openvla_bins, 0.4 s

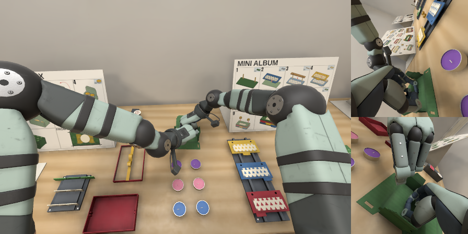R 50 77 659, -1 81 59, -100 -5 6, 0, tips 15 34 89, 16 42 90, 6 38 52, -9 36 47. L 44 86 583, 2 30 95, -83 53 -15, 16, tips 14 -19 91, 14 -60 92, 5 -37 63, -9 -34 55. Base. Head 0 46. Camera 525, 0 -69 -72

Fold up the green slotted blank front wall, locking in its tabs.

128 128 128 128 128 128 0 127 119 133 126 136 134 128 127 130 128 127 130 128 129 126 128 128 128 53 128 128 128 128 128 128 128 128 128 128 128 128 128 128 128 128 128
